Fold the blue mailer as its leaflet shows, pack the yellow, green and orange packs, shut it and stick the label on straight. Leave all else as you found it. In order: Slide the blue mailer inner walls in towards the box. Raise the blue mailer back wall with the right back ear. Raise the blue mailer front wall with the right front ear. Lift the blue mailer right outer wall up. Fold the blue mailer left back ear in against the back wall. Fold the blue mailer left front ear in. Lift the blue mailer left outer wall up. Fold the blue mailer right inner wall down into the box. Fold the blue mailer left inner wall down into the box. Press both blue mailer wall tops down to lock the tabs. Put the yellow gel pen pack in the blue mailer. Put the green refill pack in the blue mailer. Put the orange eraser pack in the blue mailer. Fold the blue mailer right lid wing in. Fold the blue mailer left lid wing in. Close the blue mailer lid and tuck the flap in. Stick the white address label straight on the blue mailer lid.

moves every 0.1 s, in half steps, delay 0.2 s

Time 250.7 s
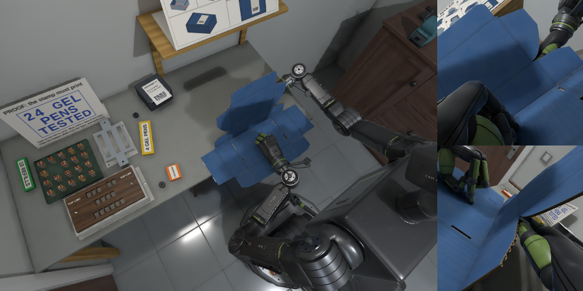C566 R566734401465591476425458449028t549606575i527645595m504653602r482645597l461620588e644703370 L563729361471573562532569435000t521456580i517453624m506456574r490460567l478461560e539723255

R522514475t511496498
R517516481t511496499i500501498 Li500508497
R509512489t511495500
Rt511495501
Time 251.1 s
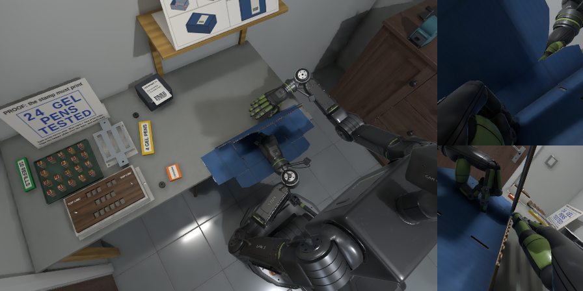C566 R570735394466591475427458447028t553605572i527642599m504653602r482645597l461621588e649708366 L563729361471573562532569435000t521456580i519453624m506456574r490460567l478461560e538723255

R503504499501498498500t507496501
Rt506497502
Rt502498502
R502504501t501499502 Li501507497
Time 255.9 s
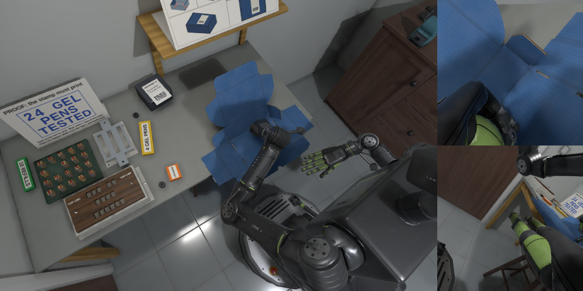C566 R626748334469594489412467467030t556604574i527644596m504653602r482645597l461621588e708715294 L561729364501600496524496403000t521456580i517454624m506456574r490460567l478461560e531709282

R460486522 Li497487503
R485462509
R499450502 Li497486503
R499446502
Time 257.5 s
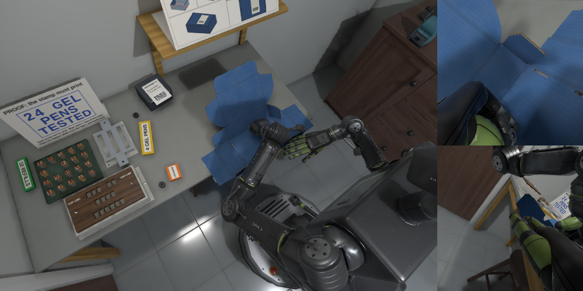C566 R605734347468594489411466469030t556604574i527644596m504653602r482645597l463622584e690726317 L561728364502600492523492403000t521456580i517452625m506456574r490460567l478461560e531708284

R491514516l494500501
R496508509l494499501
Rl495498502
Rl495498502
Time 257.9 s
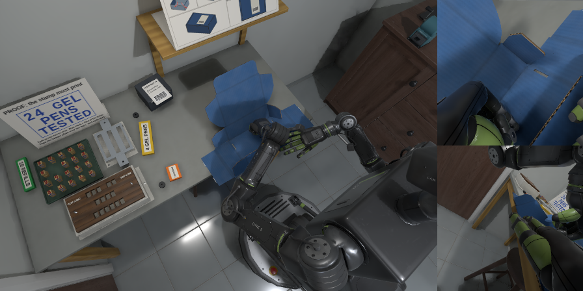C566 R602736352467594489412466468030t556604574i527644596m504653602r482645597l461626579e686727320 L561728364502600492523492403000t521456580i517452625m506456574r490460567l478461560e531708284

R498504504l496498503
Rl496498503
hold
Rl497497503
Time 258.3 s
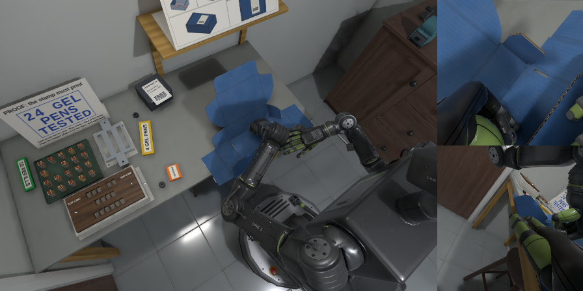C566 R602736352467594489412465468030t556604574i527644596m504653602r482645597l459625581e686727321 L561728364502600492523492403000t521456580i517452625m506456574r490460567l478461560e531708284

R501504503l497497503
R520496494500502496500l497497504
R547486483504500495500l498497504
R567478477506498496500 L502520494
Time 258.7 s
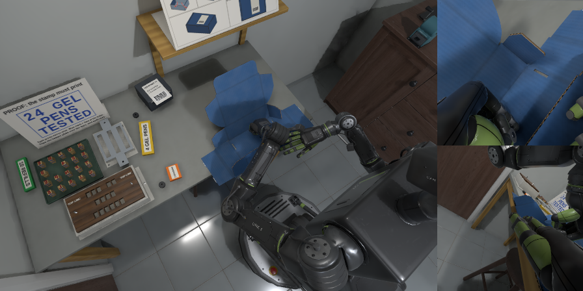C566 R602736352467594490412465468030t556604574i527644596m504653602r482645597l459624582e686727320 L561728364502600492523492403000t521456580i517452625m506456574r490460567l478461560e531708284

R575478478507498494500l500498502e558476466 L504520491
R579490499507498494500l500499501e554474471 L505522489
R579508528507498494500e550472485 L506522487i497487502
R576516542507498494500l502501499e542474494 Li497488502
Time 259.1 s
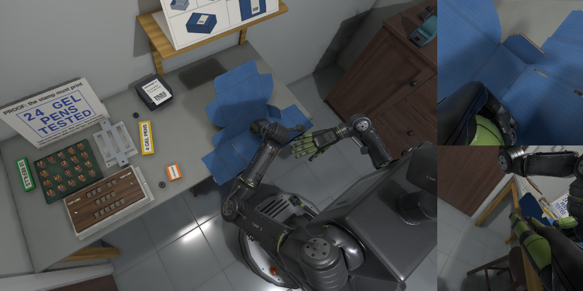C566 R615732348469595494412469465030t556604574i527644596m504653602r482645597l457622586e697723315 L561728363502600492523492403000t521456580i517450625m506456574r490460567l478461560e531708283

R568516540507496494500e533478499
R538502538507496490500e520486528
R501484542509496480500l501501499
R477470549512496472500 Li498491501
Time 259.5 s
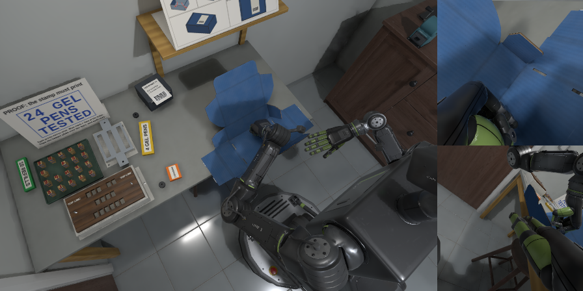C566 R631734355472596499411473462030t556604574i527644596m504653602r482645597l459622586e706718313 L562728363502600493524492403000t521456580i516447626m506456574r490460567l478461560e531708283

R468462554514494469500 Li498492501
R460460557516488468500
R451460557517484466500e460448648 Li498493501
R444460550518486469500l499499501e454434641
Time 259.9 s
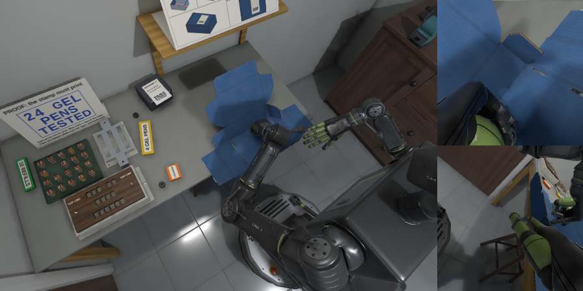C566 R629728365488599506410492457030t556604574i527644596m504653602r482645597l461624584e705715333 L562728363502600493524493403000t521456580i516447626m506456574r490460567l478461560e531709283

R442460538516490472500r499500501e444434619 Li498493501
R444468513513494480500e444452585 Li498493501
R449476487509498489500m499502498r499500500e451470553
R456488466l500500499e465484531
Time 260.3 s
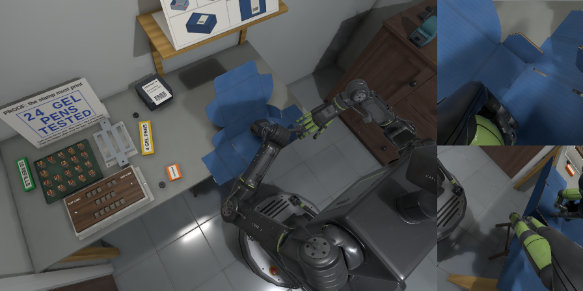C566 R619720376511598519417519448029t556604574i527644596m505652604r483644598l460623585e695702363 L562728363502600493524493403000t521456580i517448626m506456574r490460567l478461560e531709283

R459494454i500501499e468500514
R464498452499500502500i501503497r500501499e466514503
R472500459i501502497l500501500e464524493 Li498493501
R484500476l500500501e475520491
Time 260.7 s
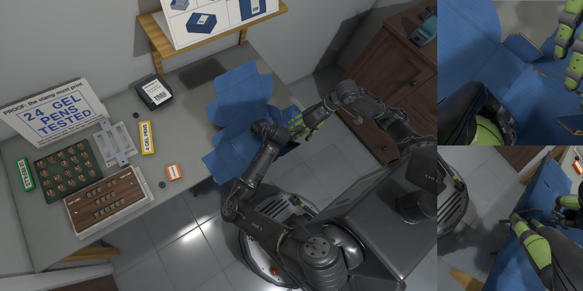C566 R610717370516596523418526449029t556604574i526642599m504654602r482644598l460622585e686698371 L562728363502600493524492403000t521456580i517449625m506456574r490460567l478461560e531709283

R495500491i501501499l500500501
R518498519i501500500
R543496547i502500500
R558496562l500501498
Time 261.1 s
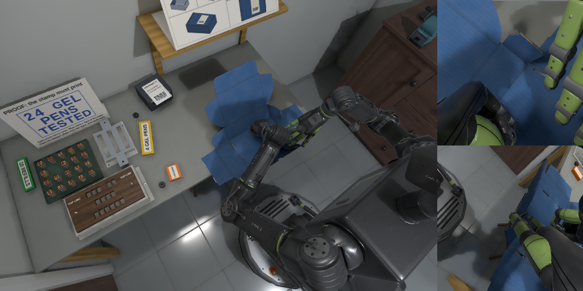C566 R606717365516596523418526449030t556604574i526644596m504654602r482645597l460623585e680702370 L562728363502600493524492403000t521456580i517449625m506456574r490460567l478461560e531709283

R559496560i501500500
R557506529495504507500i499500501 Li498494501
R557518490489510515500l500501499e593488447
R557526468487512520500e601488428
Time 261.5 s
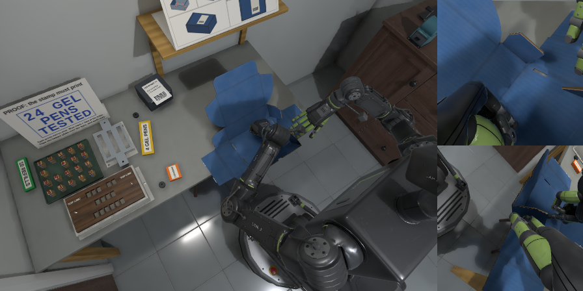C566 R616717375516596523418526449030t556604574i528644596m504654602r482645597l460623586e693696369 L562728363502600493524492403000t521456580i517449625m506456574r490460567l478461560e531709283

R551528463487510520500i500501499e586498417
R546530463487510520500l500501498e558528401
R546532465487512520500i500501498e533556384
R544550464484514521500e518562368 L504522491
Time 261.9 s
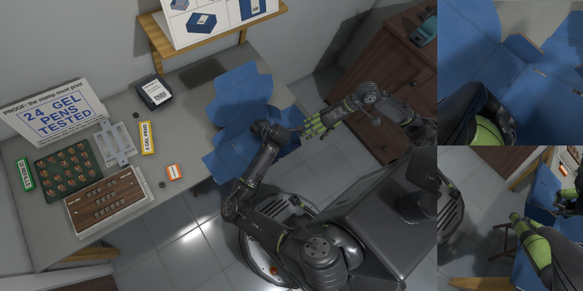C566 R629722372503599513412509454030t556604574i527644597m504654602r482645597l460623585e713694355 L562728363502600493524492403000t521456580i517449625m506456574r490460567l478461560e531709283

R529592464478518530500l500501499e508554355
R513622471474522535500i500501498e491548365
R497618481478520532500i500501498l499502498e472544405 Li499495501
R482588501483514523500l499502498e464538456
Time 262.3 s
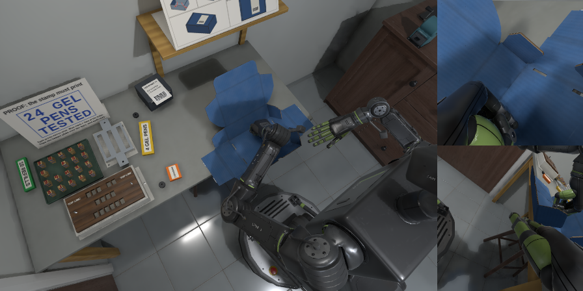C566 R636731365488599504408490462029t556604574i527643598m504654602r482645597l461622587e718706327 L562728363502600493524492403000t521456580i517448626m506456574r490460567l478461560e531709283

R468544528e465530511
R461510544499502502500e470520544 Li499496501
R466498544l500499500e476512546
R476492531l500499501 Li499497500
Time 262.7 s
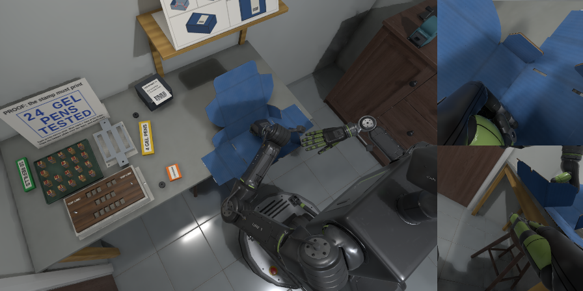C566 R633753364467594492409466477029t556604574i526641600m504654602r482645597l460624584e711714316 L562728363502600493524493403000t521456580i516448626m506456574r490460567l478461560e531709283

R488478517
R496464505
R497452503500496500500
R493448506501490498500
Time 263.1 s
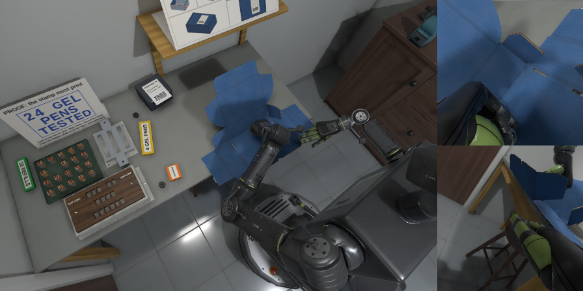C566 R628751371467594492409466477029t556604574i526641600m504654602r482645597l460623585e708716323 L562728363502600493524493403000t521456580i517449625m506456574r490460567l478461560e531708283

R486444511502480494500
R480440515503474488500
R473434517506474481500m499501498
R470432513510480478500m499502498
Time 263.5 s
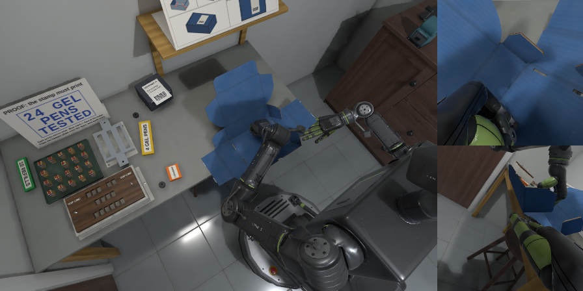C566 R628742372469595491410467472028t556604574i526641600m505652604r482645597l460623585e709713331 L562728363502600493524493403000t521456580i517449625m506456574r490460567l478461560e531708283

R469436511511488479500m499503497
R466446507509492484500m499504495
R463464506504496491500m499506493
R468482504
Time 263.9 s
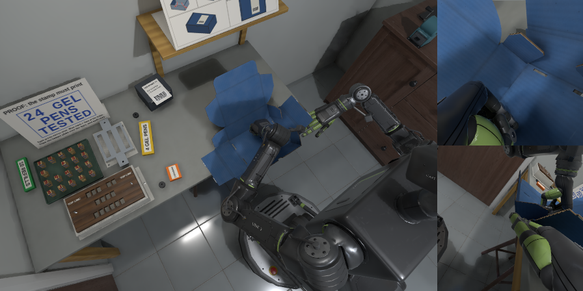C566 R622728375487599493412485454026t556604574i526641600m505648608r482645597l460623585e704706350 L562728363502600493524492403000t521456580i517450625m506456574r490460567l478461560e531708283

R480492500m498507492
Rm498506492
Rm498506492
Rm499505493
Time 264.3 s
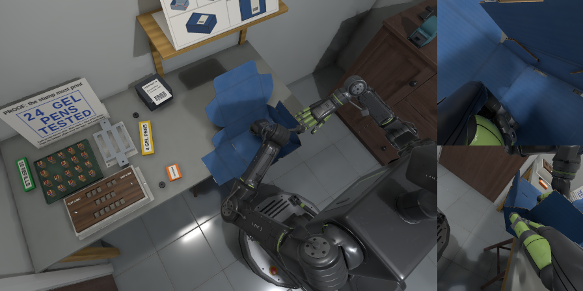C566 R616723376492600495413490452027t556604574i526641600m505651605r482645597l460623585e698705357 L562728363502600493524493403000t521456580i517450625m506456574r490460567l478461560e531708283

hold
hold
R517502516498498504500m501505494 L502522494
R537504536497494507500m501503497e516496494 L500522500
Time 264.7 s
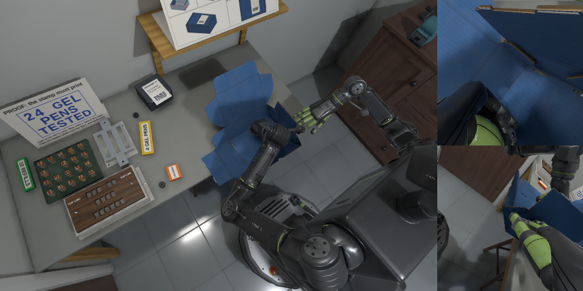C566 R616723376491599495413490452029t556604574i526641600m503654600r482645597l460623585e698705357 L562728363502600493524492403000t521456580i517450625m506456574r490460567l478461560e531708283

R560506559493492512500m501500500e517492496 L497522503i499495501
R572504575490490513500 L496514505
R573484573494492508500m500498503 L497478501e481472518
R561456561m500498504e520450530 L495434496i498492502e466448529
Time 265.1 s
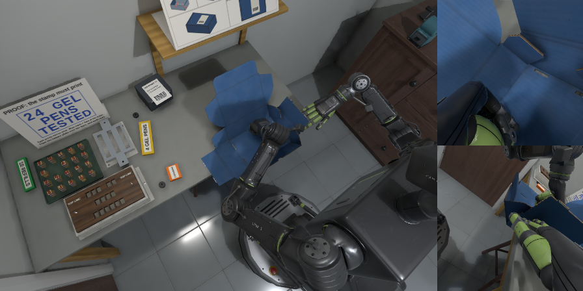C566 R623724383486599492415483450030t556604574i526641600m504657597r482645597l460623585e701704356 L561729364502600492523492403000t521456580i517454624m506456574r490460567l478461560e531708284

R537422540506500492500m500497504e525430539 L484398482i499496501e465444526
R509402515512504483500e515434541 L472388464i500501500
R466410483512506483500 L465398454e456448505
R427430462509506484500 L456416455500504500500i500501500e437430486
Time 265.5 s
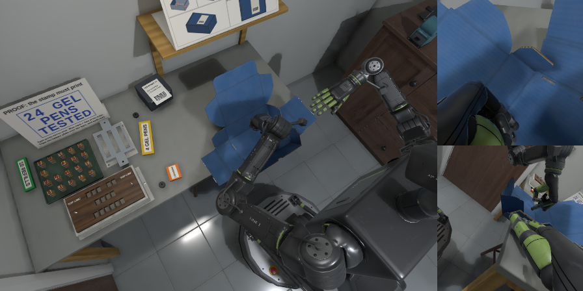C566 R636716397484598489417480447029t556604574i526641600m504654601r482645597l460623585e705694362 L559717364502600490523490403000t521456580i517451625m506456574r490460567l478461560e525700288

R406442455507506488500 L423452456505520504500e420440439
R404446454507506490500 L388486458509538508500e427478396
R420456459506506492500 L355504457515550511500e441500365
R444466469505504493500e463476530 L336504457520558513500
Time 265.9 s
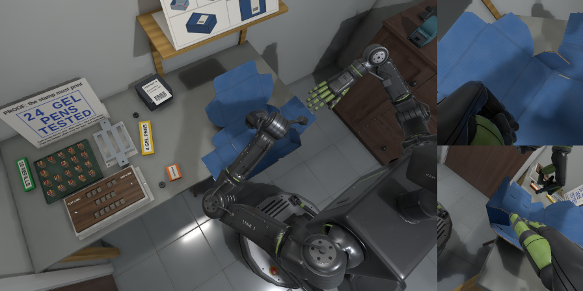C566 R627701393494600497414493449028t556604574i526641600m504653602r482645597l460623585e698688371 L552700356501600492521492403000t521456580i517452625m506456574r490460567l478461560e512688282

R472482484e488478517 L334502461521560516500
L342500468520556515500
L353498478518552514500
L369496485519548512500
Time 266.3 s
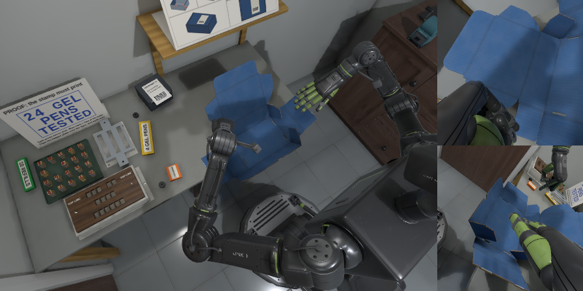C566 R611692385501600501412501452028t556604574i526641600m504653602r482645597l460623585e688685378 L515701346490599506477504403000t521456580i517453624m506456574r490460567l478461560e501686254

R501500498 L417496490513532510500
L469498495
hold
hold
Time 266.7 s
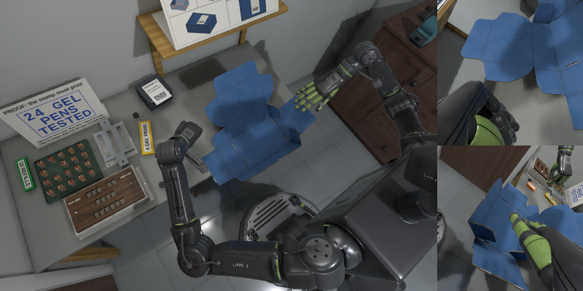C566 R611693385500600500412501452028t556604574i526641600m504653602r482645597l460623585e689685378 L488701343486597522447511416000t521456580i517453624m506456574r490460567l478461560e500683248

hold
hold
R500498500
hold
